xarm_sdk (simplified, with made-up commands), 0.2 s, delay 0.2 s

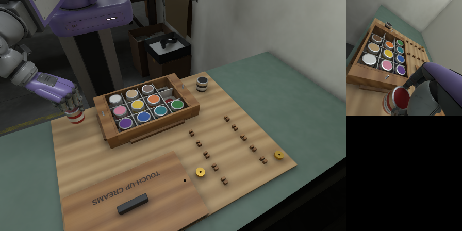R 525 -133 951, 0 -1 -100, 46 89 -1, 21, tips 15 17 122, 15 73 123, 7 32 74, -8 28 67, -16 31 58. Base. Camera 1028 -50 1384, -59 30 -75, 46 89 0
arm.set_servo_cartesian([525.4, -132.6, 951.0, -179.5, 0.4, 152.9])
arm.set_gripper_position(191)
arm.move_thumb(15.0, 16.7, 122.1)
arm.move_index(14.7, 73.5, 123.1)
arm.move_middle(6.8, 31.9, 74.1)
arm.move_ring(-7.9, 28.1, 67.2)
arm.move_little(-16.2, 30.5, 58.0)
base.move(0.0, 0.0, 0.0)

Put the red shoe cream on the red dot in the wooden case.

arm.set_servo_cartesian([523.5, -32.3, 950.4, -179.8, -0.2, 174.7])
arm.set_gripper_position(57)
arm.move_thumb(16.1, 32.6, 119.1)
arm.move_index(17.0, 58.3, 121.3)
arm.move_middle(6.8, 31.5, 71.2)
arm.move_ring(-7.9, 28.1, 63.8)
arm.move_little(-16.2, 30.7, 56.7)
base.move(-0.1, 0.0, 0.0)
